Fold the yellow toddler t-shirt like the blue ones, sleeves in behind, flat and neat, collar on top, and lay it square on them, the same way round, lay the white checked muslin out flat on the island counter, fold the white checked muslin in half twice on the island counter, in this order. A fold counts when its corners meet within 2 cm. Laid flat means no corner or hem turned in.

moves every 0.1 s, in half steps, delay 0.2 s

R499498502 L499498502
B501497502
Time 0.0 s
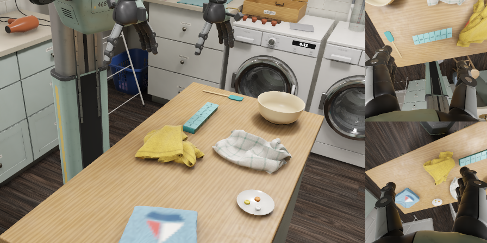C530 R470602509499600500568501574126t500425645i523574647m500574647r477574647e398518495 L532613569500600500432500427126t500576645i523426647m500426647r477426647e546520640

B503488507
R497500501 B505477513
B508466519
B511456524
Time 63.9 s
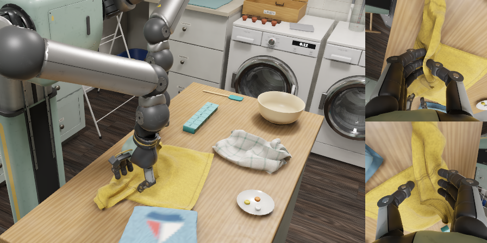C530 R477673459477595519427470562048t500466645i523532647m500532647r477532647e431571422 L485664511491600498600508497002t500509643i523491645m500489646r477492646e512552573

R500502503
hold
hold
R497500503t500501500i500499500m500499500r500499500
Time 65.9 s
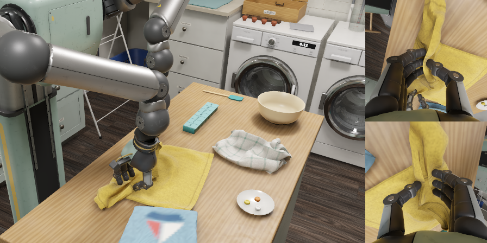C530 R476676461476595519426469560018t500484643i523518646m500519646r477519646e432573422 L485664511491600498600509497002t500509643i523491645m500489646r477492646e512552573

R497500503t500503500
Ri500497500m500498500r500497500
Rt500503500i500497500m500497500r500497500
hold
Rt500503500i500497500m500497500r500498500
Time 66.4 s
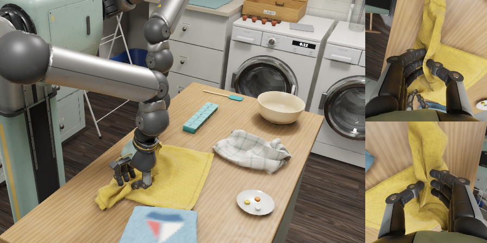C530 R476676461476595519426469560009t500488642i523514646m500515646r477515646e432573421 L485664511491600498600508497002t500509643i523491645m500489646r477492646e512552573

Rm500497499r500497499
Rt500503499i500497499
Rm500497500r500497500
Rm500498500
R497498503t500502500i500499500
Ri500498500m500498499
Rr500499500
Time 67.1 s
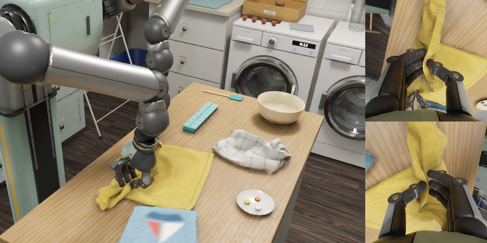C530 R476676461476595520426469560003t500492642i523511645m500512646r477511645e432573421 L485664511491600498600509497002t500509643i523491645m500489646r477492646e512552573

Rt500502500m500497500r500498500
Ri500499500
Rt500502499i500499500
Rt500503499i500498500m500496499r500498500
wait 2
Rt500503499
Ri500499500m500496499
R494494503497496497500 L497496503499502499500
R487482504496492493500t500504499i500499500 L493494504500506497500
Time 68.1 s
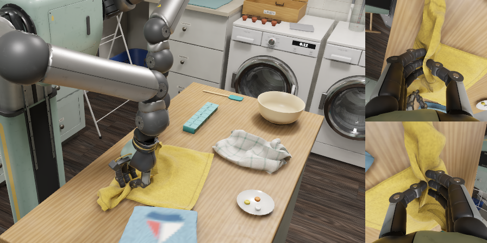C530 R476676461476595520426469560001t500493642i523508645m500511646r477508646e432573421 L485664511491600498600509497002t500509643i523491645m500489646r477492646e512552573

R481474506496490490500i500499500r500499500 L490492507502510496500
R479474506493490490500i500499500m500495499e480476494 L488492508502510496500
R480474505493490490500i500499500e483476497 L490492507500508497500
R483474505495490491500i500499500m500494498r500499500 L493494507500508497500
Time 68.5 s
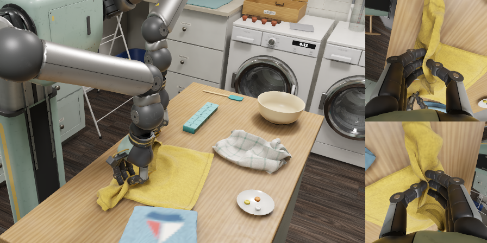C530 R473672461481597516421475556000t500494643i523507645m500512647r477507645e427569420 L484663512494600499599506492002t500509643i523491645m500489646r477492646e511550572

R484476507495490491500t500504499i500499500 L493494507502510496500
R481476506495490491500i500499500 L491494505502510496500
R480474505495490491500i500499500r500499500 L491492505500508497500
R481474506493488490500t500505498i500499500m500493498r500498499 L490492507499508496500
